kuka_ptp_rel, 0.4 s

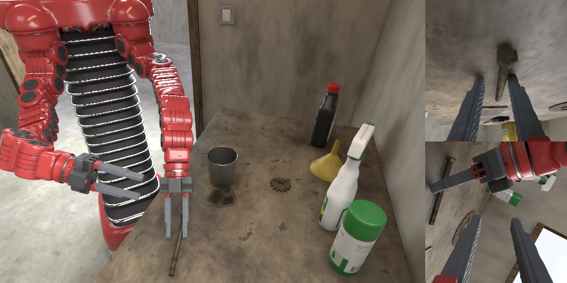R joints 25 23 -13 11 53 -24 14, 816 13 1051, 51 82 -26, -14 38 91, 38. L joints 24 29 -17 2 10 -18 -17, 873 78 915, 61 -28 -75, 41 91 0, 29. Torso joints 605. Camera 1273 3 1462, -75 33 -57, 42 91 -2

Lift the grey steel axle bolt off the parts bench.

L: PTP_REL {A1 0.35, A2 -0.02, A3 -0.22, A4 0.04, A5 -0.18, A6 0.02, A7 0.21}
L: GRIP(0.2)
